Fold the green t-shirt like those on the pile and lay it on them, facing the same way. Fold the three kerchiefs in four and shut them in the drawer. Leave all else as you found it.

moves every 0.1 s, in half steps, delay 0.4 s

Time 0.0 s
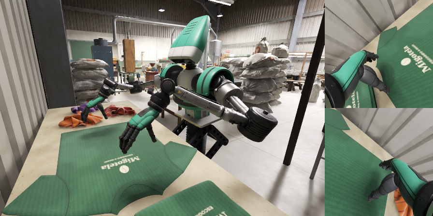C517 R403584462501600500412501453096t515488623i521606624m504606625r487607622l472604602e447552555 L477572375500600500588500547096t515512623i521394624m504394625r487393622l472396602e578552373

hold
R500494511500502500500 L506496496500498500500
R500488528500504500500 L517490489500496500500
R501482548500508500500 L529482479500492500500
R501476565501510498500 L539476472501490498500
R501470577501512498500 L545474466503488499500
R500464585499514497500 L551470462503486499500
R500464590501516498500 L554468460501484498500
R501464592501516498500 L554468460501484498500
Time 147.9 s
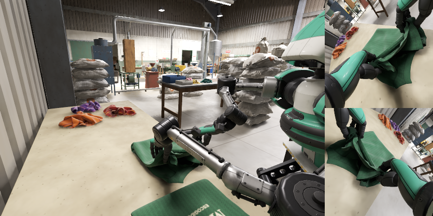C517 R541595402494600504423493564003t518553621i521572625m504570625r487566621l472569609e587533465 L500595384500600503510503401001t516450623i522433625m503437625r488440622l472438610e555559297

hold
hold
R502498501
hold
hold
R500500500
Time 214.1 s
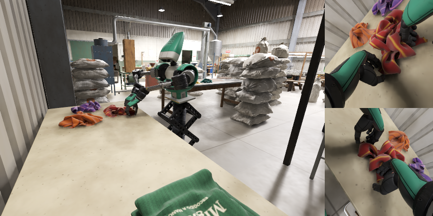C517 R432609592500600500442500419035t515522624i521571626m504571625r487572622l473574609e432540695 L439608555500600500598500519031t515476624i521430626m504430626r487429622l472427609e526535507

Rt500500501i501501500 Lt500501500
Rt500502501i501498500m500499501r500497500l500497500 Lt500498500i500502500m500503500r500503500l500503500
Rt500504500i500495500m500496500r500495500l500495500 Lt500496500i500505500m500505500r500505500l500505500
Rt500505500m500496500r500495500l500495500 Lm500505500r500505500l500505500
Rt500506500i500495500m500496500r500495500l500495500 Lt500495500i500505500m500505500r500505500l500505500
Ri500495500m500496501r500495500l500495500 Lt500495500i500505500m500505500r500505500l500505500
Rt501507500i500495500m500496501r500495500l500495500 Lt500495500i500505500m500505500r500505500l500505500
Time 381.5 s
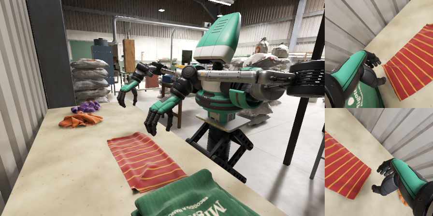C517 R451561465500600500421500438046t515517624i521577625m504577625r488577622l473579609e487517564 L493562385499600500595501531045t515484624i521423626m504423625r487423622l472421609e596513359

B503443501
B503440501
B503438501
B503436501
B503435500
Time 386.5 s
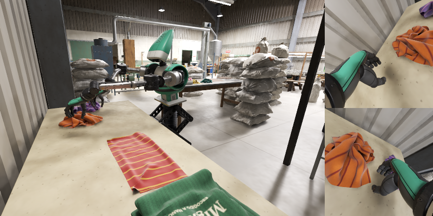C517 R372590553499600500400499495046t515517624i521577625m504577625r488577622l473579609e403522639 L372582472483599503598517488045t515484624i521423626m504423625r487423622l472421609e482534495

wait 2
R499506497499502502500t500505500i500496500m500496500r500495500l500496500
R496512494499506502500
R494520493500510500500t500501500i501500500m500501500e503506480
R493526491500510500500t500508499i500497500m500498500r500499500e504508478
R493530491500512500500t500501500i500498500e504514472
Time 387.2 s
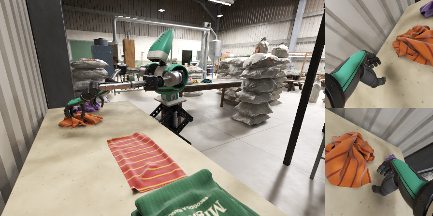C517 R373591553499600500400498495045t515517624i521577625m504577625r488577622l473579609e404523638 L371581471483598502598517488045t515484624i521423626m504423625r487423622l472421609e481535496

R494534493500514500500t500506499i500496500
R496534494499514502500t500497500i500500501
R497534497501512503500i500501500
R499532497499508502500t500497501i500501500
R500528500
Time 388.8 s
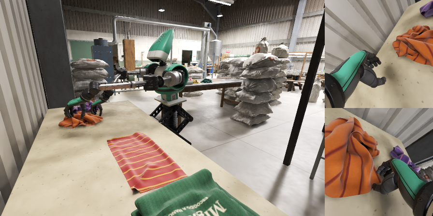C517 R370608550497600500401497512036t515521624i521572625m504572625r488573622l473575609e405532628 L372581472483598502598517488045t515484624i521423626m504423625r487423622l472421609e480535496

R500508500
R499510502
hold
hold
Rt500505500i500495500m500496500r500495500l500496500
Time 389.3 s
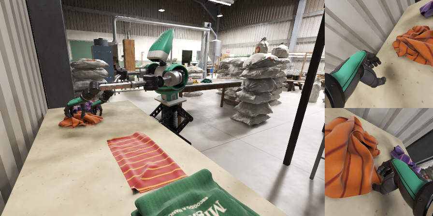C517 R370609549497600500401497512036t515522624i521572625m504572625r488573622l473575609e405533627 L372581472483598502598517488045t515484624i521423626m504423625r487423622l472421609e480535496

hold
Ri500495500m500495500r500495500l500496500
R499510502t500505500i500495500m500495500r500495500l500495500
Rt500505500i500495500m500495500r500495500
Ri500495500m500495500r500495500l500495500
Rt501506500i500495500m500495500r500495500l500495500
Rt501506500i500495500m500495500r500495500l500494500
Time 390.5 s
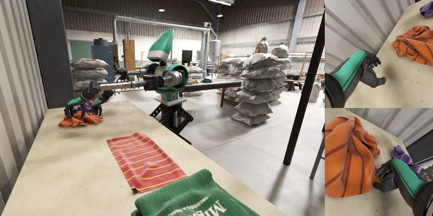C517 R370609549498600500401498512015t515529625i521559626m504559625r488559622l473562610e405533627 L372581472483598502598517488045t515484624i521423626m504423625r487423622l472421609e480535496

Rt501507500i500494499m500495500r500494500l500494500
Rt501506500i500495499m500495500r500495500l500495499
R499508502t501506500m500496500
Rt501508499
Rt501508499
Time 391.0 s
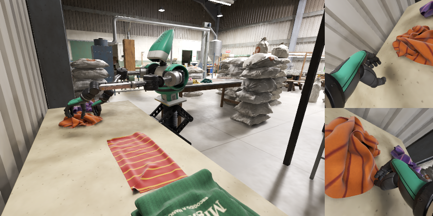C517 R370609549498600500401498512000t514537625i521550625m504551625r488551622l472553610e405533627 L372581472483598502598517488045t515484624i521423626m504423625r487423622l472421609e480535496

Rt501511496i499495498m500497498
Rt503525489i498487494m501493496
Rt505537480i497479490m501489494
Rt506539477i497477488m501489493
Rt506537478
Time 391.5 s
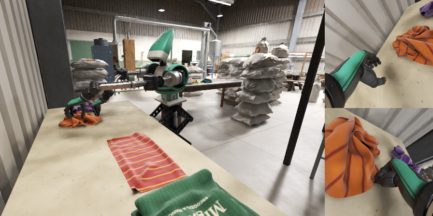C517 R370609549498600500401498512000t514540626i521549625m504548626r488547622l472549609e405533627 L372581472483598502598517488045t515484624i521423626m504423625r487423622l472421609e480535496

hold
Rt506535479
hold
hold
hold
hold
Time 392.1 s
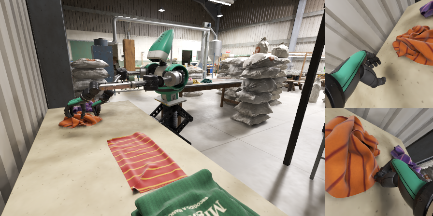C517 R370610550497600500401497512000t514546623i522549625m505546625r488547622l472549609e405533627 L372581472483598502598517488045t515484624i521423626m504423625r487423622l472421609e480535496

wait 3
R502500501
R502494501
R499484502m501489494
R499474502e499482502
R502472501e499480502
R503474499
R500480500t502496501i499501500m501504500r500504500l500504500
R498482499
hold
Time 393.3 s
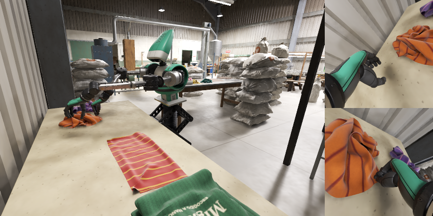C517 R370606550497600500401497512000t513547623i522549625m503546625r488547622l472549609e405530628 L371581471483598502598517488045t515484624i521423626m504423625r487423622l472421609e480535496

Rt503521491i498486494m501496498
Rt503523490
Rt502513495i499491497m500497499
Rt501501499i500497499m499500500
Rt501498500i500498499
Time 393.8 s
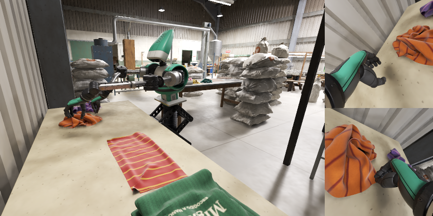C517 R370602550497600500401497512000t514543624i521552626m504549625r488550622l472552609e405529629 L371581471483598502598517488045t515484624i521423626m504423625r487423622l472421609e481535496

Rm500501500
Rt501502499i500498499m501500500
Rm500501500r500501500l500501501
R500498500500494500500t500494501i500505501m500507501r499507501l499507502
R500496500500488500500t500479501i501519502m499516501r499517501l499517502
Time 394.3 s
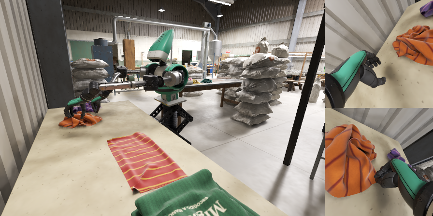C517 R370602550497600500401497512000t514544623i522552626m503550625r488551622l472553609e405529629 L372581471483598502598517488045t515484624i521423626m504423625r487423622l472421609e481535496

R500494500500484500500t500471501i500525501m499523501r500527500l500526500
R498494499500480500500t500476500i499521499m501517500r501519499l501520499
R499494497500474500500i499512498m501514499
R499494497500470500500r500505499l501505499
R496494499500470500500e496490522
R498494499500472500500
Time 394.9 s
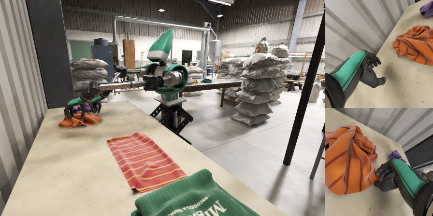C517 R370601549497600500400497502034t514522625i523572627m503569626r487572623l471574611e404528632 L371581471483598502598517488045t515484624i521423626m504423625r487423622l472421609e481535496

R498496499500472500500t501501500i499499500
R498498499501470498500
R498496499499470497500
R498496499498470499500
R499498497500470500500
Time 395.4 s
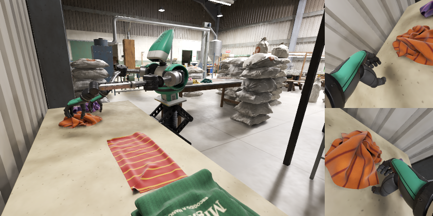C517 R369600549497600500403497475052t514513624i522580626m504579625r487580622l472582609e403526638 L371581472483598502598517488045t515484624i521423626m504423625r487423622l472421609e480535497

R498498499500472500500e499496515
R496498499500472500500
R496498499500470500500
R498500499500470500500
R498500499498472499500
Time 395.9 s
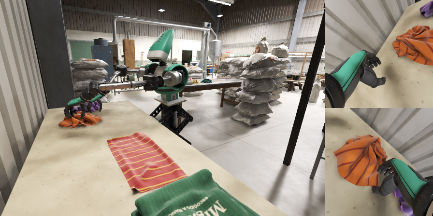C517 R369599548498600499414498449050t515514624i521579626m504579625r487580622l472582609e403526643 L371581472483598502598517488045t515484624i521423626m504423625r487423622l472421609e480535497

R496500500498472499500
R496502499500470500500
R498502499500470500500
R498502499500472500500e500502506
R498502499500472500500
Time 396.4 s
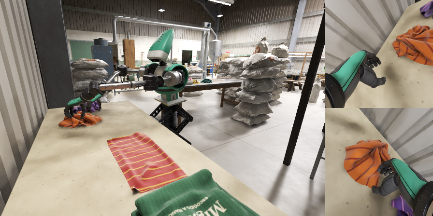C517 R368599548499600498431498428050t515514624i521579626m504579625r487580622l472582609e402527647 L371581472483598502598517488045t515484624i521423626m504423625r487423622l472421609e480535497

R498504499500470500500
R498504499498470499500
R497504501500470500500
R498504499499470502500
R498506499500470500500
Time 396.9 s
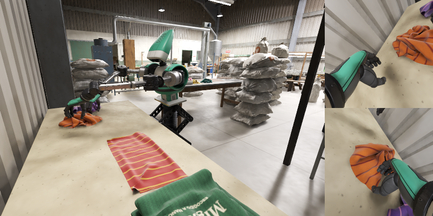C517 R367600547499600498454498411050t515514624i521579626m504579625r487580622l472582609e402529648 L371582471483598502598517488045t515484624i521423626m504423625r487423622l472421609e481535496

R498506499500474500500
R498506499500476500500
R498504499500480500500
R500504500500486500500
R500500500500492500500
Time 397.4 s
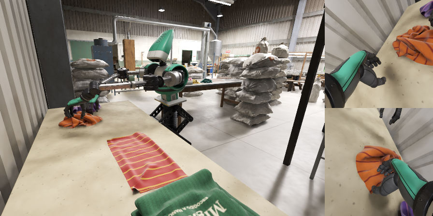C517 R366601547500600498480498402050t515514624i521579626m504579625r487580622l472582609e402536648 L372581471483598502598517488045t515484624i521423626m504423625r487423622l472421609e481535496

hold
hold
hold
R500504500
R498512499
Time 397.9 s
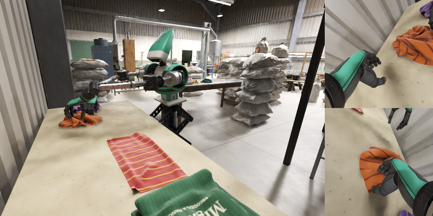C517 R366603547500600498493498400050t515514624i521579626m504579625r487580622l472582609e403539646 L371581471483598502598517488045t515484624i521423626m504423625r487423622l472421609e481535496

R499518497e502502494
R499520497
R498522499
R498524499
R499518497
R499512497
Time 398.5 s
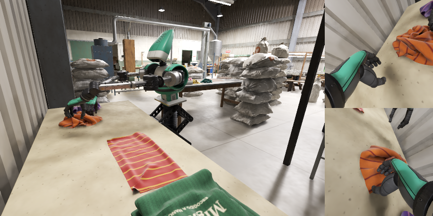C517 R366605547500600497493497400050t515514624i521579626m504579625r487580622l472582609e403539645 L371581471483598502598517488045t515484624i521423626m504423625r487423622l472421609e480535496

R500510500
hold
hold
Rt500503500i500497499m500497500r500497500l500498500
Rt500505500i500495499m500495500r500495500l500496500
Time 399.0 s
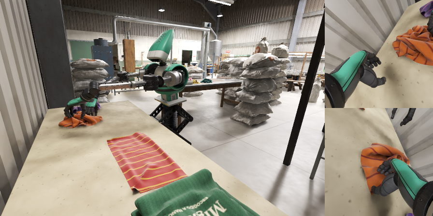C517 R365609546500600497493497400051t515513624i521579626m504579625r487580622l472582609e403542643 L372581472483598502598517488045t515484624i521423626m504423625r487423622l472421609e480535497

Ri500495500r500495500l500496500
Ri500496500m500495500r500495500l500496500
Rt500505500i500496500m500495500r500495500l500496500
Ri500496500m500495500r500495500l500496500
Rt500501500i500496500m500495500r500495500l500495500
Ri500496500m500495500r500495500l500495500
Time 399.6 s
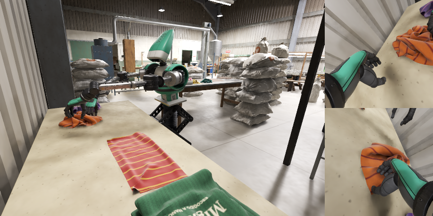C517 R365609546500600498493498400046t515514624i521574625m504574625r487575622l472578609e403542643 L372581472483598502598517488045t515484624i521423626m504423625r487423622l472421609e480535497

Ri500496500m500495500r500495500l500495500
Ri500496500m500495500r500495500l500495500
Ri500496500m500495500r500495500l500495500
Ri500496500m500495500r500495500l500495500
Ri500496500m500495500r500495500l500494500
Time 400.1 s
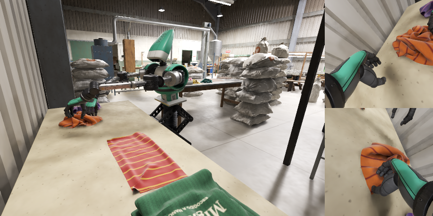C517 R365609546500600498493498400039t515514624i521568625m504567625r487567622l472571609e403542643 L372581472483598502598517488045t515484624i521423626m504423625r487423622l472421609e480535496

Ri500496500m500495500r500495500l500494500
Ri500496500m500495500r500495500l500494500
Ri500496500m500495500r500495500l501494500
Ri500496500m500495500r500495500l501494500
Ri500496500m500495500r500495500l500494500
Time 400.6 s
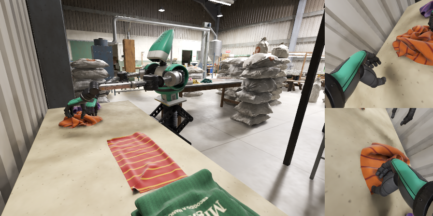C517 R365609546500600498493498400032t515514624i521562625m504559625r487560622l472563609e403542643 L372581472483598502598517488045t515484624i521423626m504423625r487423622l472421609e480535496

Ri500496500m500495500r500494500l500494500
Ri500496500m500495500r500494500l500495500
Ri500495500m500496500
Rt500501500i500495500
Ri500495499
